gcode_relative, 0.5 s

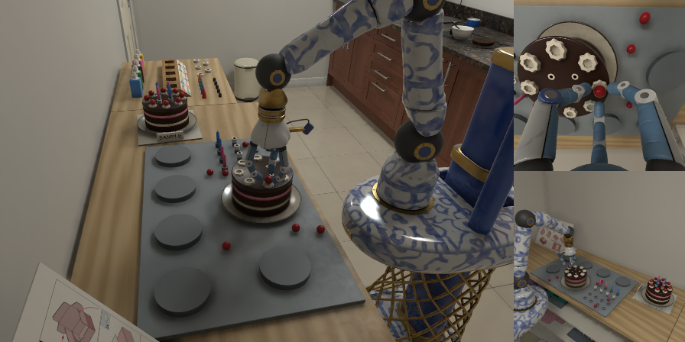R 433 -18 139, 0 0 -100, 49 87 0, 29, tips 0 -22 146, 19 11 147, -19 11 146. Base. Camera 631 716 645, -19 -82 -55, -98 21 2

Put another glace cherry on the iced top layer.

G91 G1 X-22.9 Y31.2 Z-2.5 A-0.3 B0.3 C0.0 S31.7
